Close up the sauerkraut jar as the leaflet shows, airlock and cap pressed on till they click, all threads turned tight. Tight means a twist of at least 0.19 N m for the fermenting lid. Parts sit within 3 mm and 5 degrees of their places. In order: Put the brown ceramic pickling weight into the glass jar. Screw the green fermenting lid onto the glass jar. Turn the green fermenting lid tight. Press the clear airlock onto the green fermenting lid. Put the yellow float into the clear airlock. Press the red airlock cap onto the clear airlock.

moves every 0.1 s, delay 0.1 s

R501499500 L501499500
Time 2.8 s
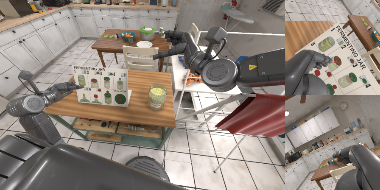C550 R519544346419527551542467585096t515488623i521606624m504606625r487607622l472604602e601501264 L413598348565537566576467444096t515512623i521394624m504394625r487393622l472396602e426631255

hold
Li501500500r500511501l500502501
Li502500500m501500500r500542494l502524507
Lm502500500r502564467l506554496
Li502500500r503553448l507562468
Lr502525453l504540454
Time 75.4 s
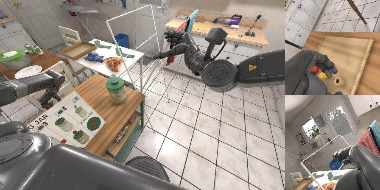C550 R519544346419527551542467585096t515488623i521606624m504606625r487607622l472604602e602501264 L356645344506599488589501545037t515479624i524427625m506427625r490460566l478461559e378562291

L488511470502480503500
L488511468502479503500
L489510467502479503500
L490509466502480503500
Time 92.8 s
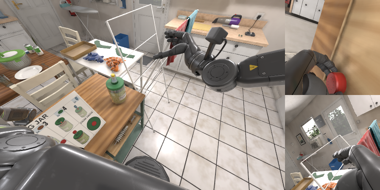C550 R519544346419527551542467585096t515488623i521606624m504606625r487607622l472604602e602501264 L333670289528590466577500564038t515479624i524426625m506425625r490460559l479460554e375566284

L506481515500505500500l500499498
L511483530500510500500
L516485545500515500500t502475493r500499498
L518485553500518500500
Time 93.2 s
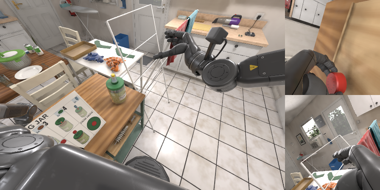C550 R520544346419527551542467584096t515488623i521606624m504606625r487607622l472604602e602501264 L334664295526590464581500559038t515479624i524427625m506426625r490459557l478459552e374562283

L521483557501521500500
L523480555501521500500
L525476551501520500500
L528473549500519500500
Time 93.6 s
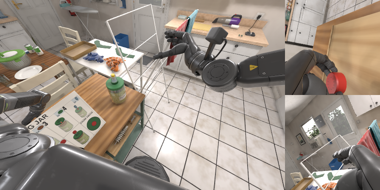C550 R519544346419527551542467585096t515488623i521606624m504606625r487607622l472604602e602501263 L341657316516590459593500536038t515479624i524426625m506425625r490458556l478459551e376562286

L530469545500519500500
L531467542500519500500
L532465540501519500500
L532465538501519500500
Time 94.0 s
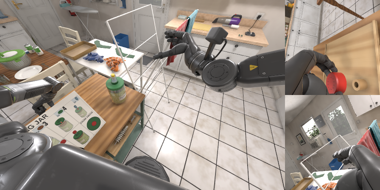C550 R519544346419527551542467585096t515488623i521606624m504606625r487607622l472604602e602501263 L352646334504590456600500509038t515479624i524426625m506425625r490458556l478459551e377561289

L533464539500519500500e506495512
L532464538500519500500
L533464539500519500500
L532464538500519500500
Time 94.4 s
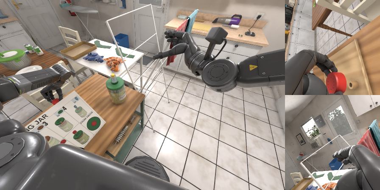C550 R519544346419527551542467585096t515488623i521606624m504606625r487607622l472604602e602501264 L364632350493590458599500483038t515479624i524426625m506425625r490458556l478459551e379559294

L532464538500518500500
L532464537500518500500
L533464538501519500500
L533464537501519500500
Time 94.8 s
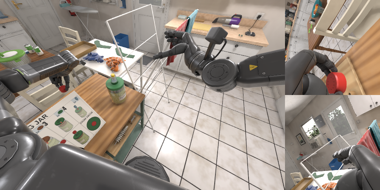C550 R519544346419527551542467585096t515488623i521606624m504606625r487607622l472604602e602501263 L377618366482590461591500458038t515479624i524426625m506425625r490458556l478459551e383559300

L535465535501520500500e516492521
L539468532500520500500e517490520
L544473528501521500500
L548478523501521499500
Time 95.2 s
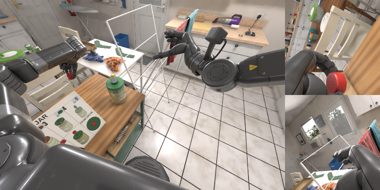C550 R519544346419527551542467585096t515488623i521606624m504606625r487607622l472604602e602501263 L390604381472590467576500435038t515479624i524426625m506425625r490458556l478459551e390556308

L553484516500520499500
L557488511500518500500
L560494504501517500500e516498514
L562499499501517500500e516499513
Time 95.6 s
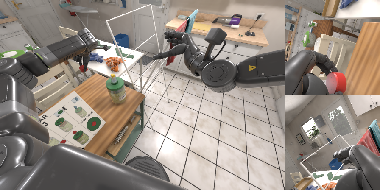C550 R519545346419527551542467585096t515488623i521606624m504606625r487607622l472604602e602501264 L410598389465591476556500417038t515479624i524426625m506425625r490458556l478459551e396555314

L561503494500516499500e518501514
L561505492500515499500e518503513
L558506491500514499500e519502513
L552507492500513500500
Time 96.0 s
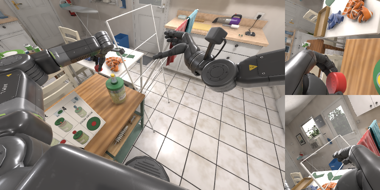C550 R519544346419527551542467585096t515488623i521606624m504606625r487607622l472604602e601501263 L434599389461591485536500407038t515479624i524426625m506425625r490458556l478459551e403555320

L540504494500510500500
L526503495500506500500
L512500497500503499500
hold
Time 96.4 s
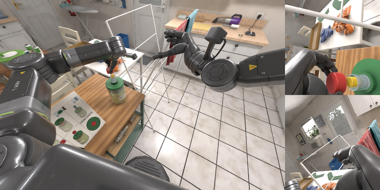C550 R519544346419527551542467585096t515488623i521606624m504606625r487607622l472604602e601500263 L450601387459591491522500402038t515479624i524426625m506425625r490458556l478459551e409556324

hold
hold
hold
L501504499500500501500
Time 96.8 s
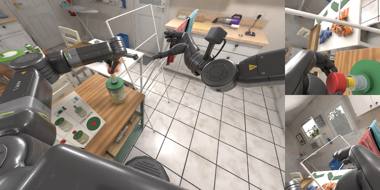C550 R519544346419527551542467585096t515488623i521606624m504606625r487607622l472604602e601500263 L452601386460591491521500402038t515479624i524426625m506425625r490458556l478459551e409556324

L501509499
L501512498500500501500
L500512498
L500513498
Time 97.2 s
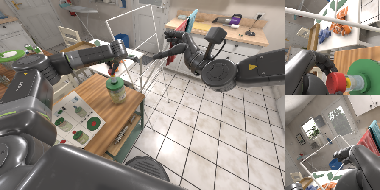C550 R519544346419527551542467585096t515488623i521606624m504606625r487607622l472604602e601500263 L451605386459591491521500402038t515479624i524426625m506425625r490458556l478459551e410557324

L500513499
L501511499
L501510499
L501509499
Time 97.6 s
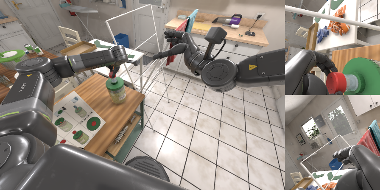C550 R519544346419527551542467585096t515488623i521606624m504606625r487607622l472604602e601500263 L451611386459591491521500402038t515479624i524427625m506426625r490458556l478459551e410560324

L501509498
L500509498
L499507499
L499504499
L499500498
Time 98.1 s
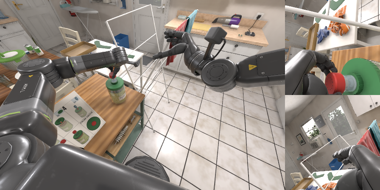C550 R519544346419527551542467584096t515488623i521606624m504606625r487607622l472604602e601501264 L452612387459591492521501402038t513479624i524427625m505426625r490458556l478459551e410561325

L499497498
L500495498
L500495498i498512497m501512497r499499500l500499500
hold
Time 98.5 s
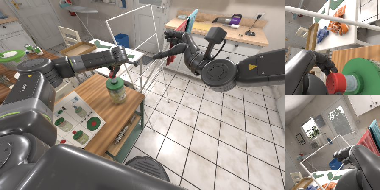C550 R519544346419527551542467585096t515488623i521606624m504606625r487607622l472604602e601501263 L452611386459591491521500402038t514479624i524427625m506426625r490458556l478459551e410560324

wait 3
L501498499t501487498i499506499m499506499
Lt499500500i500501500m500501500
Lt500501500i500499500m500499500
Lt500501500i500498500m500498500
Lt500501500i500498500m500498500
Lt500502500i500497500m500497500
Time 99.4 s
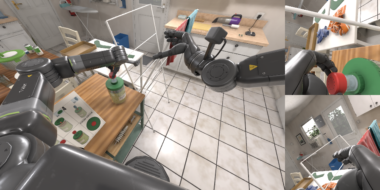C550 R519544346419527551542467585096t515488623i521606624m504606625r487607622l472604602e601500263 L451611387459591491521500402043t515482624i524424625m507423625r489457556l478458551e410560324

L501493498t500507500i500494500m500494500r500501502l501502502
L501487498t500506500m500496500r500502506l501502503
L505479495r500501505l501502505e502489502
L510474489r500501503
L521474480r500500502
